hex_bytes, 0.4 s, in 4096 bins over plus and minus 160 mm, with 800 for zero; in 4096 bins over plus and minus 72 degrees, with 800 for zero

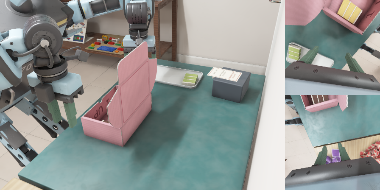R -205 386 514, 0 100 1, 91 0 -42, 36. L -30 469 936, 1 100 0, -98 1 18, 88. Base. Camera 583, -3 54 84, 100 5 0

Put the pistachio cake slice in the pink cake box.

800800800800800800ACB51034D89080780A3C732C800800800
